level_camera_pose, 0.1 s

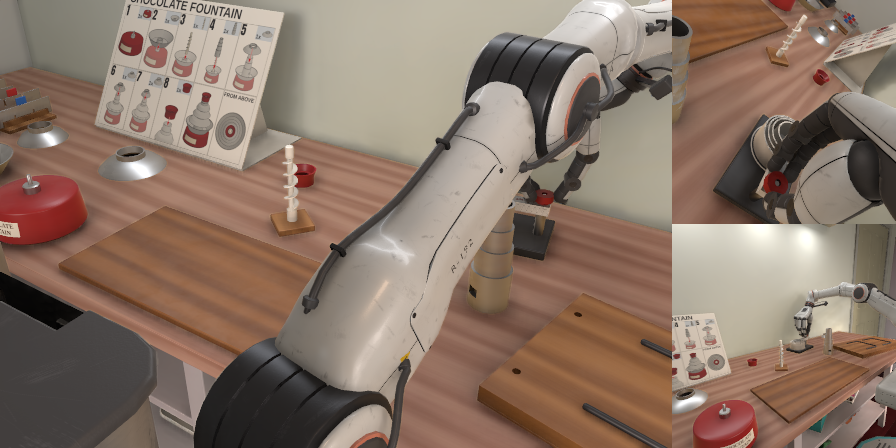R 323 457 900, 0 100 0, -92 0 38, 21, tips 21 44 177, 34 88 179, 9 87 178, -14 57 90, -30 56 81. Base. Camera 553, 0 50 87, 100 0 0
R581614475500600500408500538021t500500500i500500500m500500500r500500500l500500500 B500500500

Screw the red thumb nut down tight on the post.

R581615475500600499415500553006t502514496i499492498m500495498r500500496l501500497
